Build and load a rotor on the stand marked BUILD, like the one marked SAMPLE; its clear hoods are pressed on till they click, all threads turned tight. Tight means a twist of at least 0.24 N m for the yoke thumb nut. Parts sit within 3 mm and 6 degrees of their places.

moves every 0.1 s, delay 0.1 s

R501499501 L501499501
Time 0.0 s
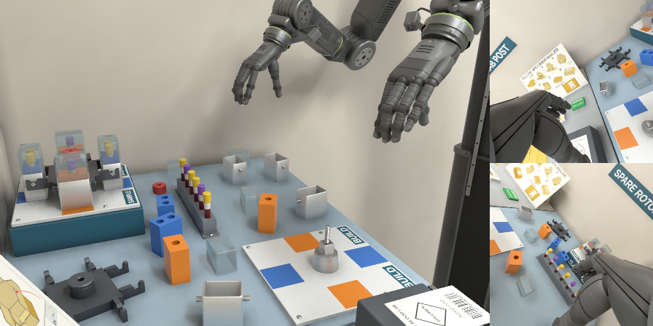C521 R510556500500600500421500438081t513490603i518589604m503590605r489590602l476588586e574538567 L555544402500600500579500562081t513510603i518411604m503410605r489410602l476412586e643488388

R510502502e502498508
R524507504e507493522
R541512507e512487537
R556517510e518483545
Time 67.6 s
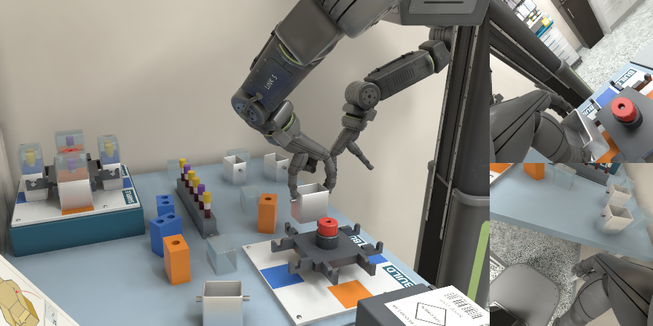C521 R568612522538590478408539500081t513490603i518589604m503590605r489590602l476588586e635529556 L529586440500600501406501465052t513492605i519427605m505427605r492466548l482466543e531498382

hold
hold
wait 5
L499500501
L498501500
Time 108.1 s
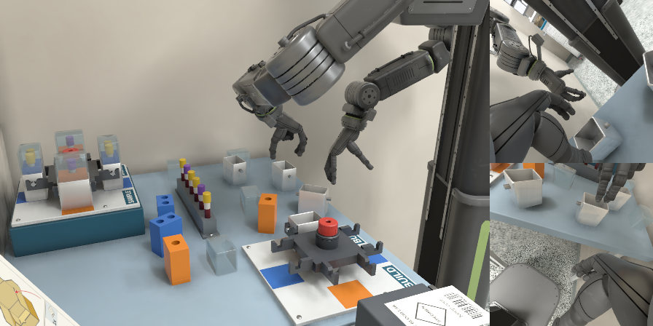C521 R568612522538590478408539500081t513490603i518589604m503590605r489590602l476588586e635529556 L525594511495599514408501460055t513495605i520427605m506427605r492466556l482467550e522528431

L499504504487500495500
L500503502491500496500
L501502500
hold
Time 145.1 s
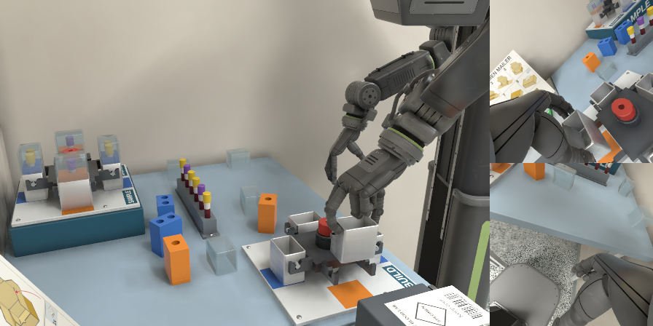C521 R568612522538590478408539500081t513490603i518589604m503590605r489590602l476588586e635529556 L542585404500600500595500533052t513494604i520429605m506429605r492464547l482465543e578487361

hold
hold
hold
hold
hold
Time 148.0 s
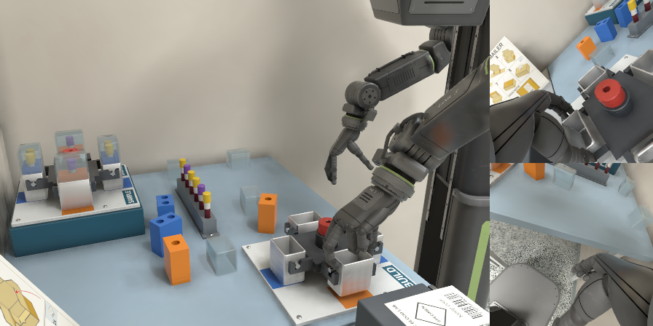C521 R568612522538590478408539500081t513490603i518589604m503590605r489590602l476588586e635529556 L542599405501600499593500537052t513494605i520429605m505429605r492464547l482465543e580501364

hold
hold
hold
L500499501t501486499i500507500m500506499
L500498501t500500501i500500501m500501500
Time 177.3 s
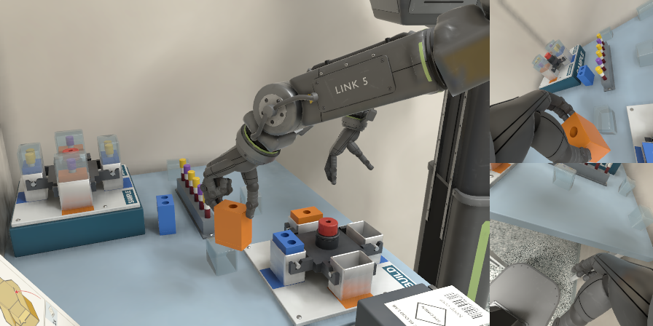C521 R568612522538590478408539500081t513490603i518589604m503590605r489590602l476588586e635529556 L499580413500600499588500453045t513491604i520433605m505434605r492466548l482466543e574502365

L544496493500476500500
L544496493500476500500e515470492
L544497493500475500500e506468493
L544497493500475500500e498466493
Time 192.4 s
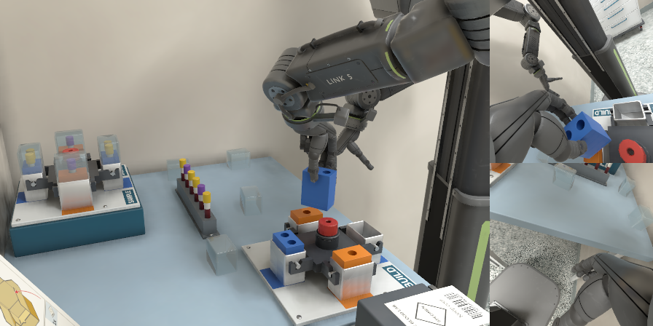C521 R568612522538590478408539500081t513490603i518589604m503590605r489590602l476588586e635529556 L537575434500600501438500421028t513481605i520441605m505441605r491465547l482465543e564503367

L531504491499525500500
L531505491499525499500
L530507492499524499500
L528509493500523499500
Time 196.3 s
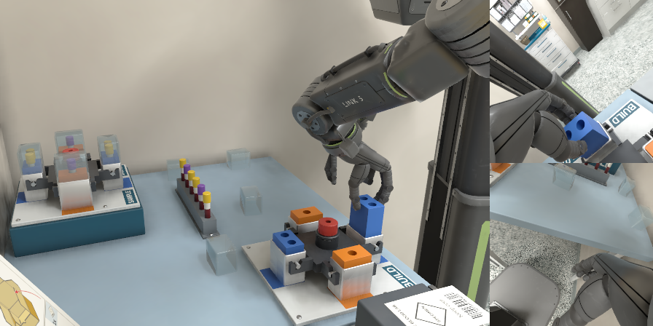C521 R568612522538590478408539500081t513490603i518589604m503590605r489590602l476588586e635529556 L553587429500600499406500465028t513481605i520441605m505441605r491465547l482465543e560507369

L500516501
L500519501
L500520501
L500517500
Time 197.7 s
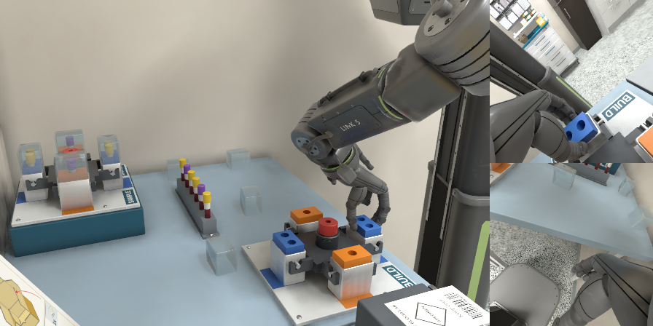C521 R568612522538590478408539500081t513490603i518589604m503590605r489590602l476588586e635529556 L553596429500600499406500465031t513484605i520440606m505440605r491465547l482465543e560511372

L491478505500495500500t500502500i500497500m500497500
L475476512500491500500t500507500i500492500m500492500r500500502l500501503
L460480520500487500500r500501503
L448486526500485500500t500504500r500501506l500501505e473506513
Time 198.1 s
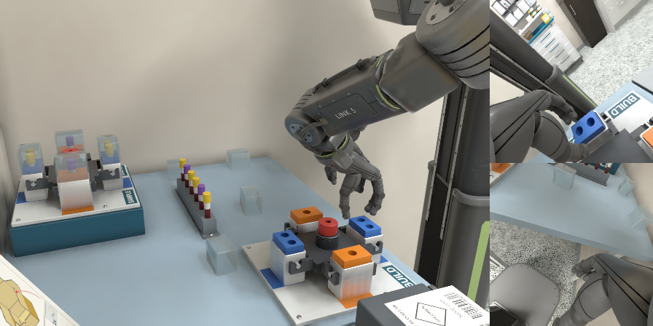C521 R569612522538590478408539500081t513490603i518589604m503590605r489590602l476588586e635529556 L546590432500600499410500457044t513489605i520433606m505433606r491465549l481466545e558510371

L443491529500483500500i500499500e467507517
L441493529500483500500
L440494529501483500500r500500502l501500501e466506522
L441494529501483500500r500500502l501500501e465504524
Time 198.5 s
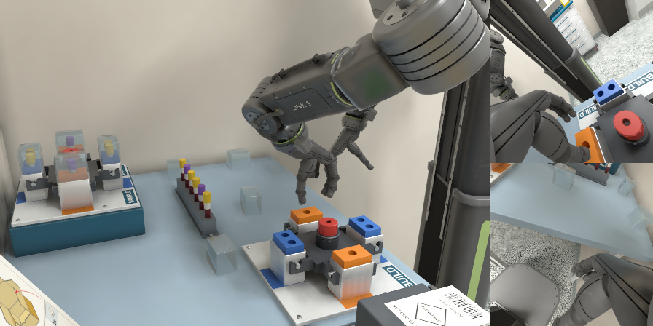C521 R568612522538590478408539500081t513490603i518589604m503590605r489590602l476588586e635529556 L527587441501600499420500441046t513490605i520432606m505431605r491466553l482466548e547513378

L441494529500483501500e466504525
L441495529500483501500l500500501e469506527
L441495529500483501500r500500501
L441494529500482501500
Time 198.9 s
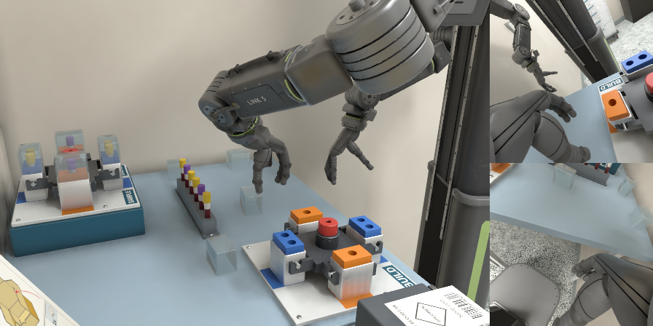C521 R568612522538590478408539500081t513490603i518589604m503590605r489590602l476588586e635529556 L507585451501600500433501426046t513490605i520432606m505431605r491466555l482466549e536514387

L441495529500483501500l500501501
L442496529500483501500
L445499527500484501500
L455503523500486501500
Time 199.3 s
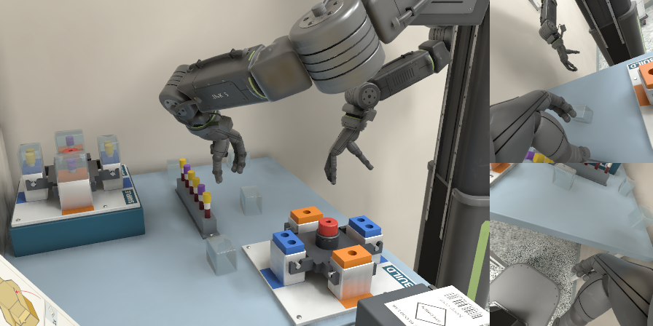C521 R568612522538590478408539500081t513490603i518589604m503590605r489590602l476588586e635529556 L487584460501600500448501414046t513490605i520432606m505431605r491466556l482467550e527517399

L466508517500489501500
L480510510500492501500
L490510505499495501500
L497507501
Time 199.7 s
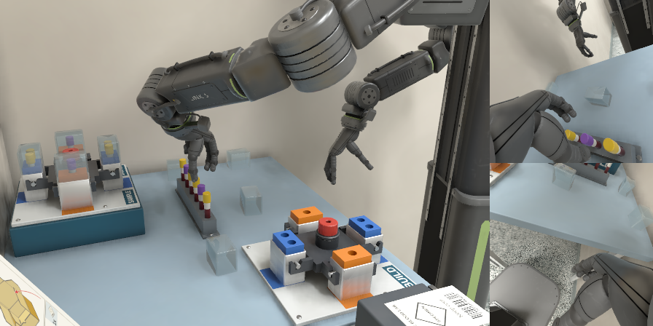C521 R568612522538590478408539500081t513490603i518589604m503590605r489590602l476588586e635529556 L478587465501600500458501409046t513490605i520432606m505431605r491466556l482467550e523518407

hold
hold
hold
hold
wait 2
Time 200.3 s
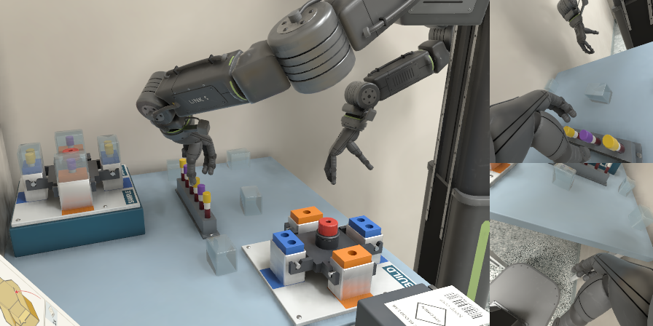C521 R568612522538590478408539500081t513490603i518589604m503590605r489590602l476588586e635529556 L478588465501600499459500409046t513490605i520432606m505431605r491466556l482467550e523519407

L502499500
hold
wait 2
L502505501501500501500t500495500i500505500m500505500
L502511502
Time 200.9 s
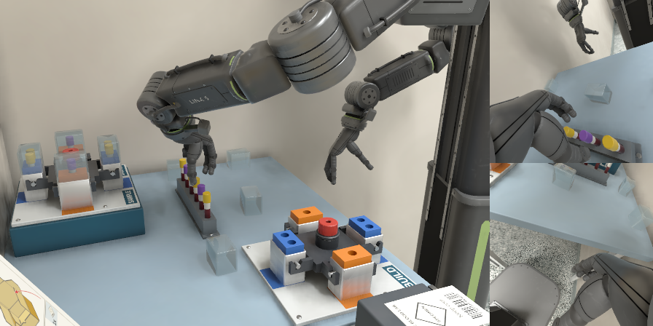C521 R568612522538590478408539500081t513490603i518589604m503590605r489590602l476588586e635529556 L478588465500600500459500409044t513489605i520433606m505432605r491466556l482467550e523519407

L502515501i500505500m500505500e500504506
L502515501t500496500i500505500m500505500
L501513500t500495500m500505500
L501509501t500499500i500502500m500501500
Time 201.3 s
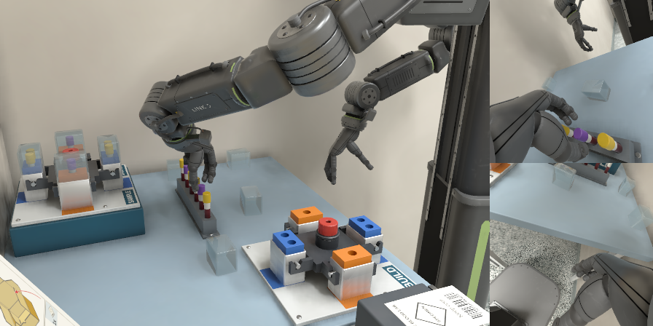C521 R568612522538590478408539500081t513490603i518589604m503590605r489590602l476588586e635529556 L478593465500600500459500409032t513484605i520439606m505439606r491466556l482467550e523520409

L501505500t500493499i500504499m500504499r500500499l501500499
Lt500498500i500501500m500501500r501500500l501500500
Lr501500500
Li500499500r500500501
Lr499500500
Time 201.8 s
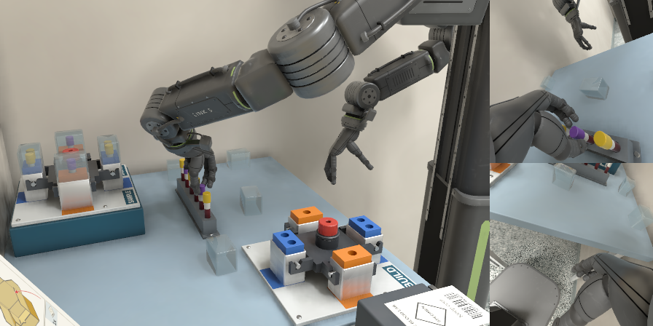C521 R568612522538590478408539500081t513490603i518589604m503590605r489590602l476588586e635529556 L478595465500600500459500409027t513481605i520441605m505441605r492466556l482467550e523521410

hold
Lt500494500i500505500m500505500
hold
Lt500494500i500505500m500506500
Lt500494500i500505500m500506500
Lt500495500i500505500m500506500
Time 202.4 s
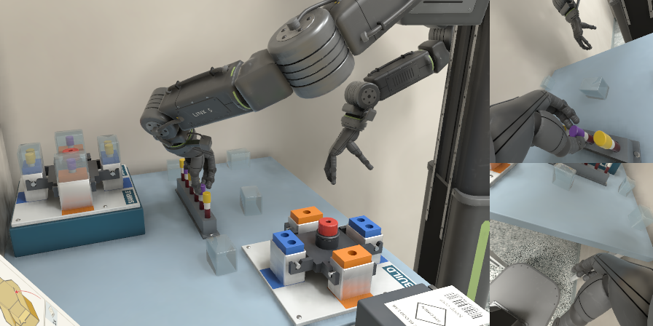C521 R568612522538590478408539500081t513490603i518589604m503590605r489590602l476588586e635529556 L478595465500600500459500409016t513475605i520446605m505446606r491466556l482467550e523521410

Lt500494500i500505500m500506500
Lt500499499i500505500m500501499
Lt500496499i500501500m500503499
Lt500489497i499503499m500505498r500500499l500500499
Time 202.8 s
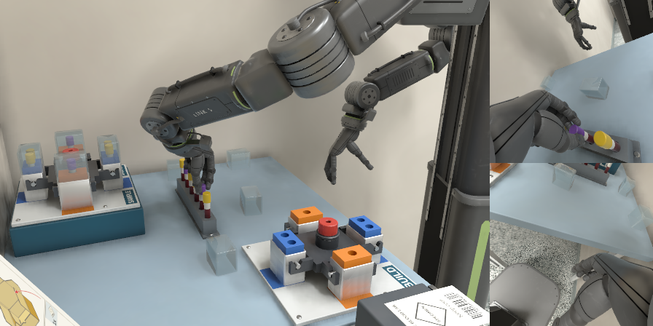C521 R568612522538590478408539500081t513490603i518589604m503590605r489590602l476588586e635529556 L478595465500600500459500409011t513474605i520451606m506449606r491466556l482467550e523521410

Lt501484495i499505498m499507497r500500497l500500498
L501492501t501486496i499505498l501500498
L501480501l501500498
L506468498t501488496r500500498l501500498
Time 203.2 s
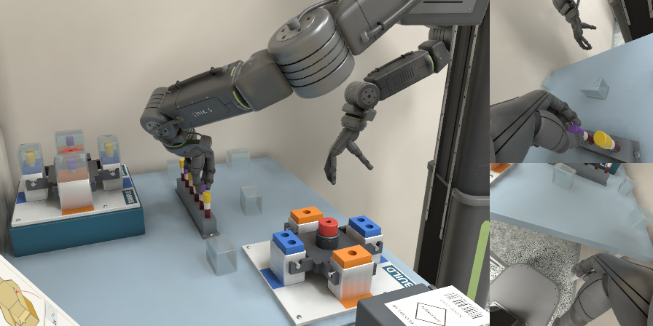C521 R568612522538590478408539500081t513490603i518589604m503590605r489590602l476588586e635529556 L478594465500600500459500409009t513471605i520451606m505450606r491466553l482467548e523520409

L515461494r500500498
L528463486
L543469479t501486495i499506498m500508497r500500498l500500498e524484451
L554477473t501484494i498507497m500509496r500500498e533484447
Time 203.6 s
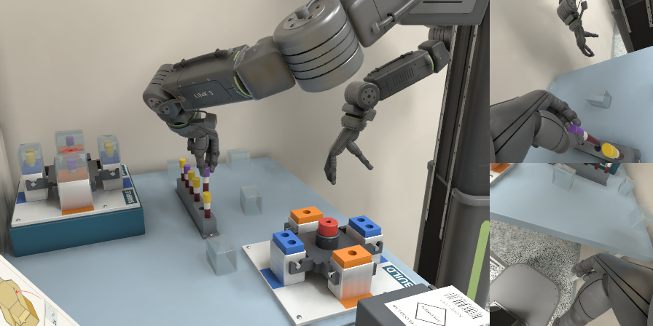C521 R568612522539590478408540500081t513490603i518589604m503590605r489590602l476588586e635529556 L483582463499600500459500409009t513471605i520451605m505450606r492466551l483467547e527516396

L561482471r500500498l500500498e538483448
L563485470r500499498l500499498e541482452
L564487470e543479455
L564488470
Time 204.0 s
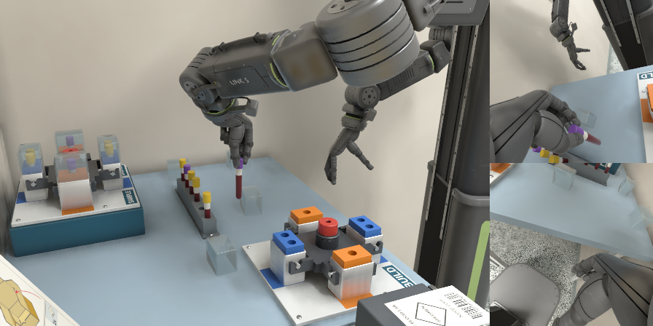C521 R568612522538590478408539500081t513490603i518589604m503590605r489590602l476588586e635529556 L502576453499600500459500409008t513471605i519451605m505450606r492466549l482467544e540509380

L563489470
L557493473r500499499l500499499
L548499478
L534505484
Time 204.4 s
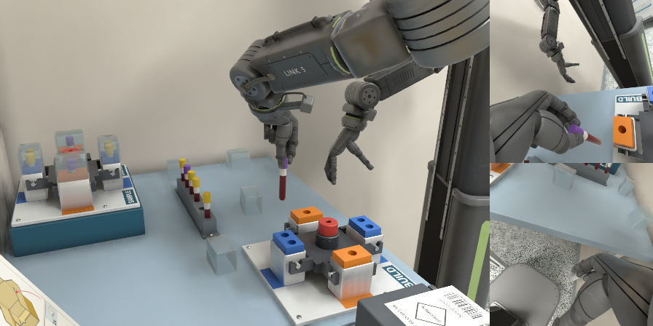C521 R568612522538590478408539500081t513490603i518589604m503590605r489590602l476588586e635529556 L522573443499600500459500409008t513471605i519450605m505450606r492465548l482466543e554502369

L520508491
L510508496t500489496i500505498m500507497r500499499
hold
hold
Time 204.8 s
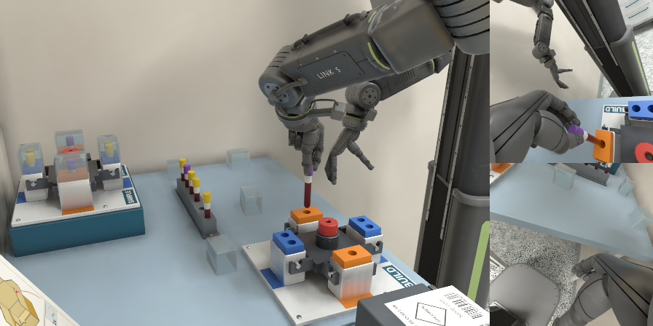C521 R568612522538590478408539500081t513490603i518589604m503590605r489590602l476588586e635529556 L529575440500600500459500409009t513471605i520451605m505450606r492464547l482465543e558500367

hold
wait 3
L500500501
L499500501
hold
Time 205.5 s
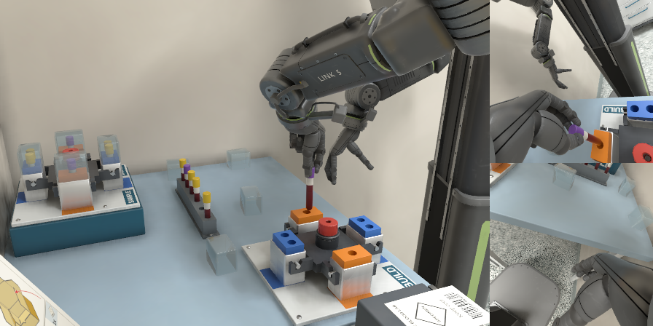C521 R568612522538590478408539500081t513490603i518589604m503590605r489590602l476588586e635529556 L529575440500600500459500409009t513472605i520451605m505450606r492464547l482465543e558501367

hold
hold
L500500500502500501500
L500500499504500502500
L500501498504500503500
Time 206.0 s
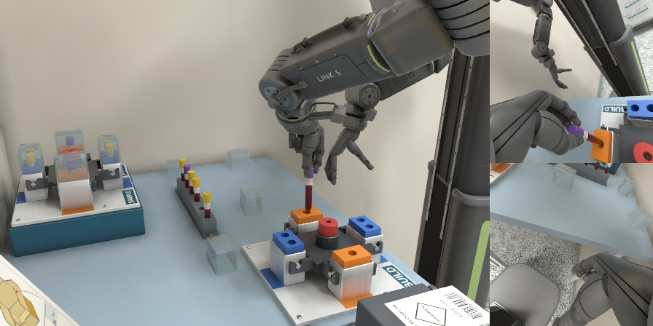C521 R568612522538590478408539500081t513490603i518589604m503590605r489590602l476588586e635529556 L529576440499600501459501409009t513472605i520451605m505450606r492464547l482465543e558500367

hold
L500501499
L500502500501500500500
L500504501
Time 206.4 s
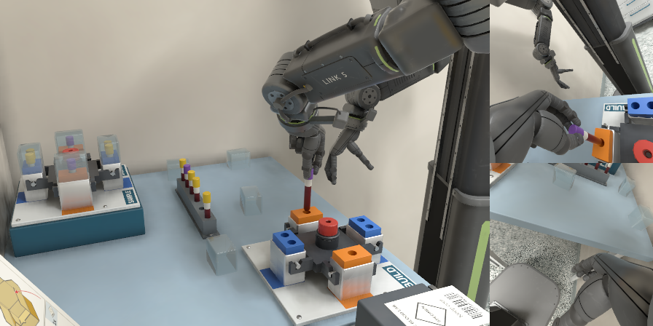C521 R568612522538590478408539500081t513490603i518589604m503590605r489590602l476588586e635529556 L529576439497600504459503409009t513472605i520451605m505450606r492464547l482465543e559500367

L500508501
L500513501t501488497
L500517501
L501521501
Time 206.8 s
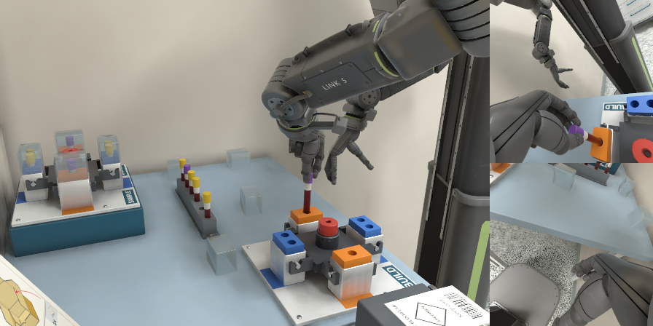C521 R568612522538590478408539500081t513490603i518589604m503590605r489590602l476588586e635529556 L529579439498600505459504409009t513472605i520451605m505450606r492464547l482465543e559502368

L501523501
L501524500
L500522501
L500519501
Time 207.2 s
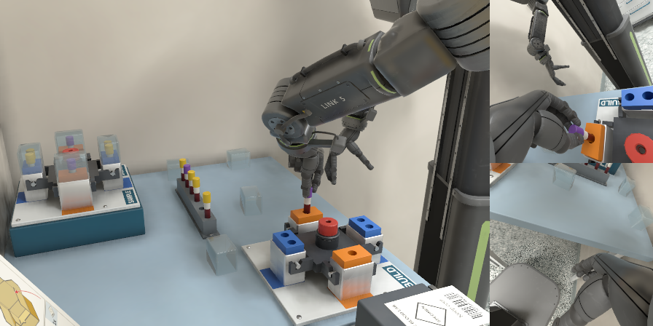C521 R568612522538590478408539500081t513490603i518589604m503590605r489590602l476588586e635529556 L529587439498600505459504409009t513471605i520451605m505450606r492464547l482465543e558506370

L501514501
hold
hold
hold
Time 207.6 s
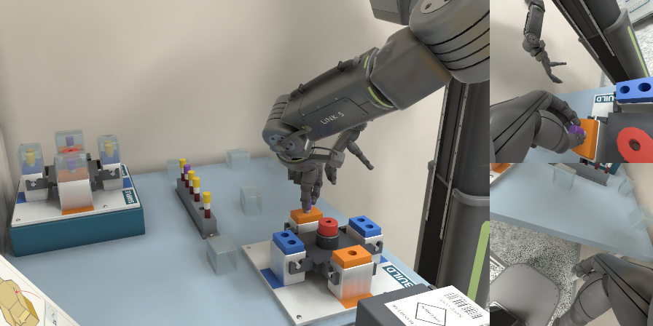C521 R568612522538590478408539500081t513490603i518589604m503590605r489590602l476588586e635529556 L529591439498600505459504409009t513471605i520451605m505450606r492464547l482465543e557508371

Lt501491497i499503499m500506497
Lt500497499i500501500m500502499
L500499500t500501500i500499500m500499500
L499496501t500501500i500499500m500499500
L497487502t500502500i500498500m500498500
